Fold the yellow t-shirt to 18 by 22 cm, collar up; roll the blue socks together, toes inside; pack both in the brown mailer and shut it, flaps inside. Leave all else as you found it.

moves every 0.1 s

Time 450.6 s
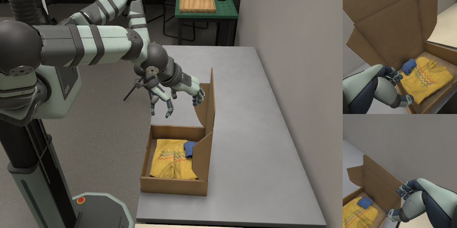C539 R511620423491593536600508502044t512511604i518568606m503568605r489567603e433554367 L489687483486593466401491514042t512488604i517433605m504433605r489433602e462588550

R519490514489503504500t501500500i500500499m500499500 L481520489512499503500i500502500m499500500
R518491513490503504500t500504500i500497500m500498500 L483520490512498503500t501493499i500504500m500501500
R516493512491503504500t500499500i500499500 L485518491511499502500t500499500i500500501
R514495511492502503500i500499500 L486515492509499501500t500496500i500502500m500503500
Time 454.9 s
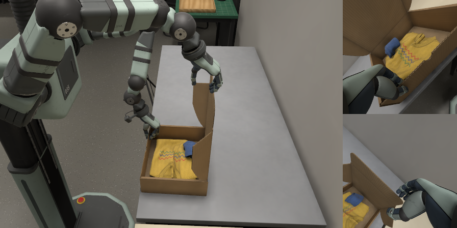C539 R523615432484598515598517492039t513513604i518565605m503566605r490567603e443551395 L478713477482598491402483508000t512468604i516457605m504456605r490457603e479602514

L500499500500499500500
L502499500
L503499500500499500500
L504500499500498500500
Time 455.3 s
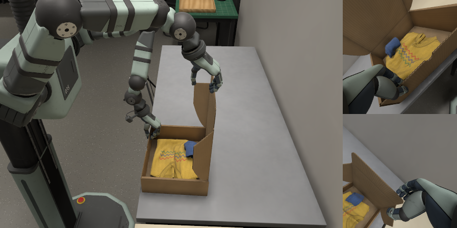C539 R523615432484598515598517492039t513513604i518565605m503566605r490567603e443551395 L479713477482598491402483507000t512468604i516458605m504457605r490457603e478602514

L504500498
L505499498500499500500
L506499498500498500500
L506500498
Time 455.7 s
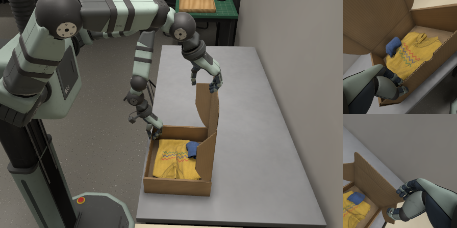C539 R523615432484598515598517492039t513513604i518565605m503566605r490567603e443551395 L482713476482598490402483505000t512468604i516458605m504457605r490457603e478601514

L504500498
L503499499500499500500
L503499499i501510496m500503498
L502500499500499500500
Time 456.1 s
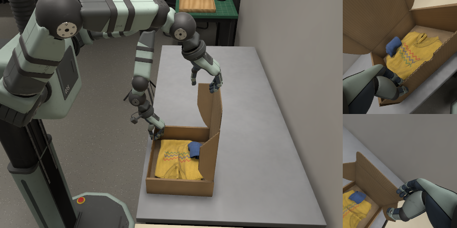C539 R523615432484598515598517492039t513513604i518565605m503566605r490567603e443551395 L484713476482598490402483504000t512468604i517458605m504457605r490457603e479601513

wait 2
Li498509496
Rt500501500i500498500m500498500r500498500
R503500500500500499500t500503500m500499500
R509500501500500497500t500510499i500495500m500497500
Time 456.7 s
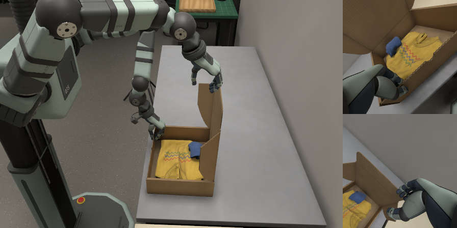C539 R524615432485598515598517492038t513514605i518564605m504564605r490565603e444552395 L484713475482598490402483504000t512468604i517458605m504456605r490457603e479601513

R513500503499500495500t500502500i500499500m500499500
R514501504498500495500t500498500
R514503503498500494500i500502500
R515504503498499493500t500497500
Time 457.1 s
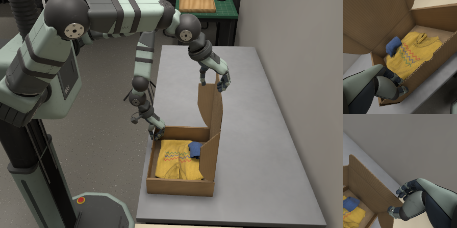C539 R531616433492599513599509492035t513516604i518563605m504563605r490565603e446553398 L484713475482598490402482504000t512468604i516458605m503456605r490457603e479601513

R514505503498499492500
R511506502498500492500t500502500i500498500m500498500r500497499
R507507502498500492500t500505500i500495500m500495500r500494499
R504508501499500492500t500509499m500498500r500495500
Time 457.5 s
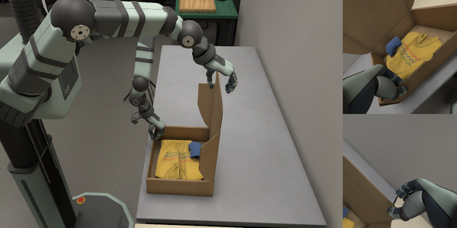C539 R537619434503600509600497493033t513517604i518562605m504561605r490562602e448555400 L484713475482598490402482504000t512468604i516458605m503456605r490457603e479601513

R500512501499500493500t500501500i500499500r500499500
R498515500500500495500t500501500i500499500m500499500r500499500
R498517500500500496500t501509498i500494499m500496499
R498518500500500496500t500500501i500499500m500499500
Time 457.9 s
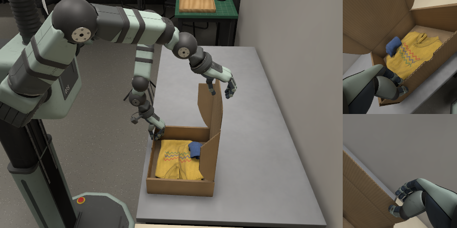C539 R538624434511599509599490493027t513520604i518559605m504560605r490560602e449556399 L484713475482598490402483504000t512468604i516458605m503456605r490457603e479601513

R498517500500500496500t500502500i500497500m500497500r500496500
R498515499t499501501i500497501m500496501r500495500
R498513499500500498500i500496500 Lm500503499r501505497
R498511500500500498500t500501500i500499500m500499500r500496500
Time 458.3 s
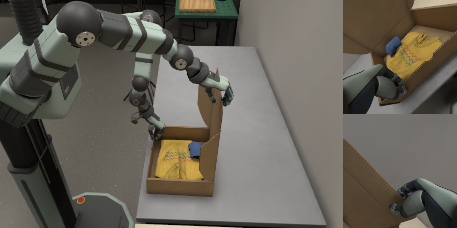C539 R537632434516598508599485493018t513524604i518554606m504555606r490555602e451558399 L484713475482598490402482504000t512468604i516458605m503456605r490457602e479601513

R498509500t501512497i500493498m500496499r500498500
R499508500500500499500t500501500i500499500m500498500r500499500 Lr500504498
R499504500t500505499i500497499m500498499
Rt499495501i500502501m499500500
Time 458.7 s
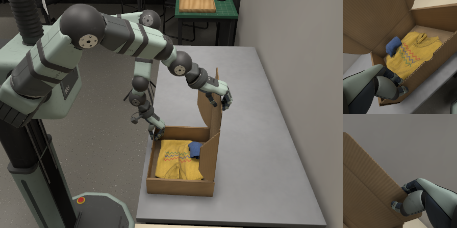C539 R538636434517598508598483493010t513529604i518551605m504553605r490553602e452559399 L484713475482598490402482504000t512468604i516458605m503456605r489456602e479601513

Rt500497501m499500500
Rt500498501i500501501m500499501r500499500
Rt500503500i500496500m500495500r500495500
Rt500505500i500494500
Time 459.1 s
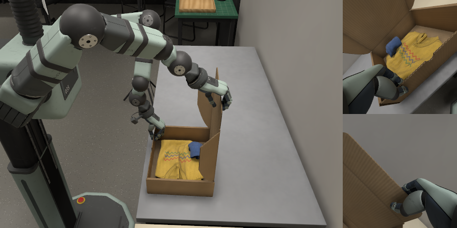C539 R537636434518598508598483493011t513527604i518552606m503551606r490552602e452559399 L484713475482598490402482504000t512468604i516458605m503456605r489456602e479601513

Rt500505500i500494500m500494500r500495500
Rt500504500i500494500m500495500r500495500
Rt500504500i500494500m500495500r500495500
Rt500504500m500495499r500495500
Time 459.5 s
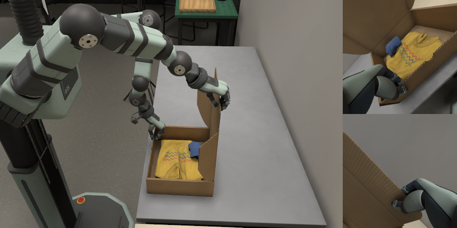C539 R537636434518598508598483493001t513532605i518545606m503545606r490546602e452559399 L484713475482598490402482504000t512468604i516458605m503456605r489456602e479601513

Rt501512496i499493497m501497498r500493500
Rt503525488i498487493m501494496r501497498
Rt505534480i498482490m501492495r501494497
Rt505532480r501493497
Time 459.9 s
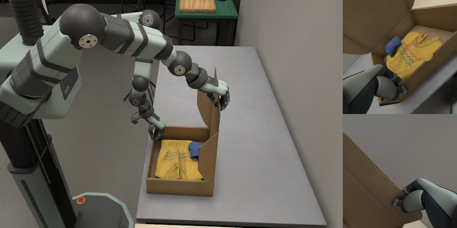C539 R537636435517598508598483493000t512534604i515544605m503544605r489544603e452559399 L484713475482598490402483504000t512468604i516458605m503456605r489456602e479601513

Rt505532481i501480490m501490495r501494497
Ri499480490
Rt504531482r502493497e504504497
Ri498481490r501494497e508509489
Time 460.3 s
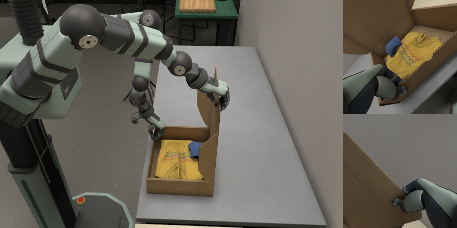C539 R537636434517598508598483493000t513534604i518543605m505544605r490544602e453559398 L484713475482598490402483504000t512468604i516458605m503456605r489456602e479601513

Re511514482
R499500500e513518480
Re513520481
Re513521483
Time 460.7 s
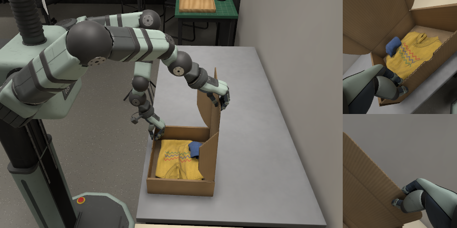C539 R537636434517598508598483493000t513534604i517543605m505544605r489544602e457566390 L484713475482598490402483504000t512468604i516458605m503456605r489456602e479601513

Re512522485
R499499501e512523486
Re512524488
Re511525490
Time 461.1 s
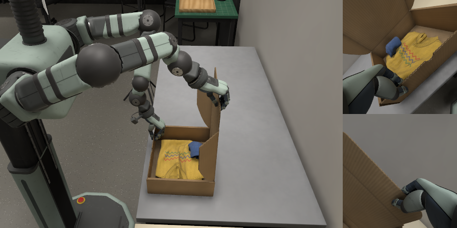C539 R537636435517598508598483493000t513534604i517543605m505544605r489544602e462575383 L484713475482598490402482504000t512468604i516458605m503456605r489456602e479601513

R498499500499500497500e508520492
R497499500499500493500
R496499500499500490500
R495500501499500488500
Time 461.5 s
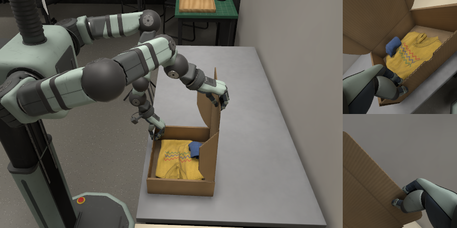C539 R537636434526596507597475494000t513534604i517543605m505544605r489544602e463580379 L484713475482598490402482504000t512468604i516457605m503456605r489456602e479601513

R495500501499501486500
R494500501500501484500
R494500500500500484500
R493500500499500484500
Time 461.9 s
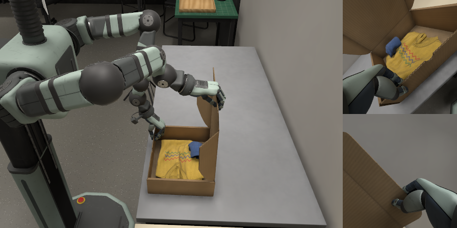C539 R536636435546588506589454494000t513534604i517543605m505544605r489544602e463581377 L484713475482598490402483504000t512468604i516457605m503456605r489456602e479601513

R493501500499501484500
R492501500499501483500e505511502
R492501500499500483500
R492501500499500484500
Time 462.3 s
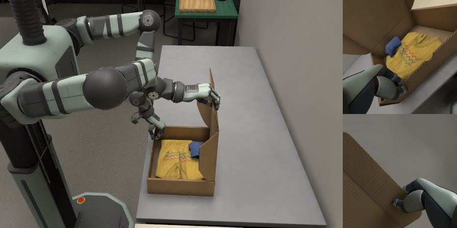C539 R534637435564577504577437495000t513534604i517544605m505543605r489544602e464584378 L484713475482598490402483504000t512468604i516457605m503456605r489456602e479601513

R491501500499501485500
R490502501499501485500
R490502501499500486500
R490502501500500487500
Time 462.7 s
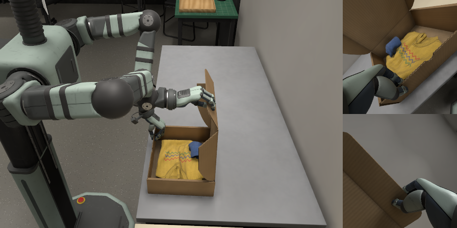C539 R532637435578563503563422496000t513534604i517543605m505543605r489544602e467591379 L484713475482598490402483504000t512468604i516457605m503456605r489456602e479601513

R491501501500500489500
R493501500500500492500
R495500500500500494500
Rt504532481i498482491r501493496
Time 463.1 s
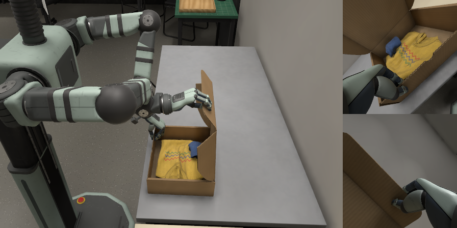C539 R529638435585553504553415497000t513534604i517543605m505543605r489544602e468595379 L484713475482598490402483504000t512468604i516457605m503456605r489456602e479601513

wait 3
Ri497483492
hold
R499498501
Lt502479491m500503499
hold
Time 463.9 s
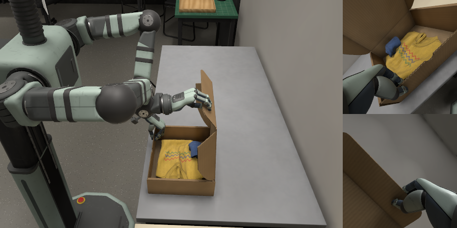C539 R529638435585552504552415497000t513533604i518544605m505543605r489544602e468595380 L484713475482598490402483504000t512468604i516457605m503456605r489456602e479601513

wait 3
R498499500500501498500
R497500500500501496500
R496501500500501494500
R495502500500500491500
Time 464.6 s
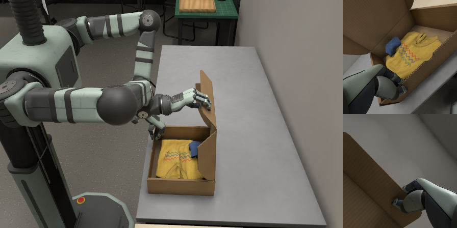C539 R529638435587549503549413497000t514534604i518544605m505543605r489544602e469597380 L484713475482598490402483504000t512468604i516457606m503456605r489456602e479601513

R494503500500499490500
R494503500500499489500
R494504500500499489500
R494505500500499490500
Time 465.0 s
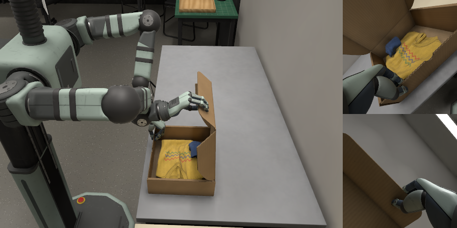C539 R527639435592538504538408498000t513534604i518544605m505543605r489544602e470599384 L484713475482598490402483504000t512467604i516457606m503456605r489456602e479601513

R494506499500499492500
R494506499501498494500
R494507499501498496500
R495508499501498498500i497482491m499490494r502492496
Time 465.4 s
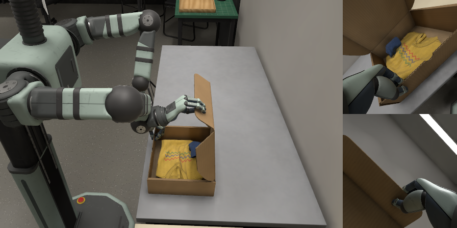C539 R525642436596529507529404498000t513534604i518544606m505544605r489544602e471601386 L484713475482598490402483504000t512467604i516457606m503456606r489456602e479601513

R496510499
R497511499501498501500
R498512499501498502500t503523488i497486493m499491495r501494497
R498512499501499503500t501508497i499495498m499497499r500498499
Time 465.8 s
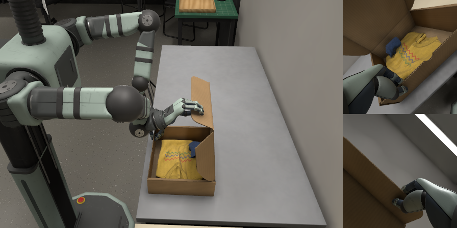C539 R523644435596527510528404498000t514535603i520544606m505545605r490545602e472602388 L484713475483598490402483504000t512467604i516457606m503456606r489456602e479601513

R497512499501500504500t500499500i499500500m501500500r499500500
R497512500500500504500i498501500m501501500r499501500 Lt501480492
R498512500500500504500m500499500r500499500
R498511500500500505500i499499499m500498499r500499500
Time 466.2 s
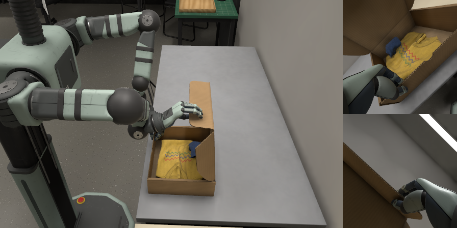C539 R522647435595531510531405498002t514533604i520547606m505548606r490547603e472604388 L484713475482598490402483504000t512467604i516457606m503456606r489456602e479601513

R498511500501500506500t499498499i499501499m500500499r500500499
R498511500501500506500t499494500i499505499m501503499r500505499
R499511500500500506500t499497500i499502499m500500499r500501499
R499510500500500507500t499494501i499504499m499502499r501503499
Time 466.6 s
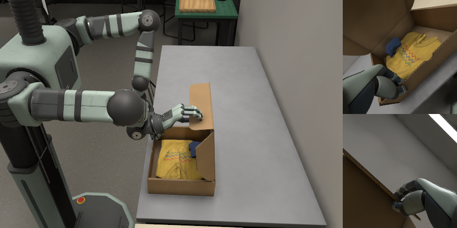C539 R522651435593537510537407497011t513529604i519552606m506553606r490553603e472604387 L484713475482598490402483504000t512467604i516457606m503456606r489456602e479601513

R499510500501499507500i498503499m498500498r500502499
R499510500501499507500t500493500i498507498m498502497r500505498
R499509500500500506500t500497500i498504499m498498497r500501499
R499509499500500506500t500495500i500504500m498500497r500503499
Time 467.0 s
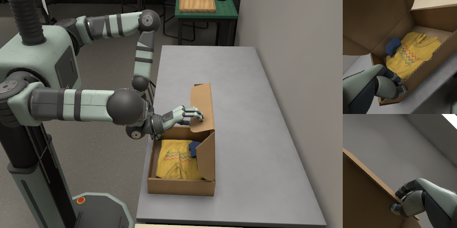C539 R522653436590543511544410497023t513523604i517557604m504561605r489559602e472603387 L484713475482598490402483504000t512467604i516457606m503456606r489456602e479601513

R499509499500500507500t500495500i500503501m498499498r500503499
R499508500500500507500t500492500i501505501m499502498r500506499
R499508500501500506500t500495500i500503501m499499499r500503500
R499507499501500505500t500494500i500505500m500500499r501505500
